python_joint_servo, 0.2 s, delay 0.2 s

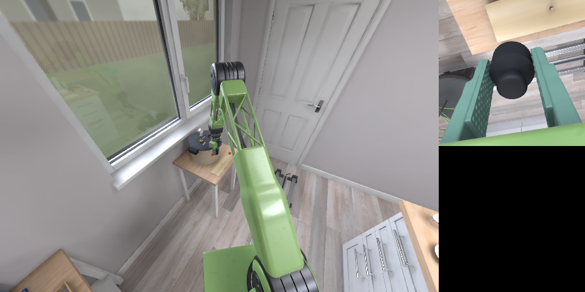R joints -6 54 100 0 25 -45, 884 92 225, 0 0 -100, 78 -63 0, 39. Torso joints 838. Base. Head -8 41. Camera 23 183 1048, 75 -10 -66, -14 -99 0
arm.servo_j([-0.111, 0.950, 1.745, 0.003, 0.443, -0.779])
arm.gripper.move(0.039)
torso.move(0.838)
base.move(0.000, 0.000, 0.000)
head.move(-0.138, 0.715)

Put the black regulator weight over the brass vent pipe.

arm.servo_j([-0.149, 0.927, 1.584, 0.002, 0.629, -0.740])
arm.gripper.move(0.030)
head.move(-0.135, 0.716)
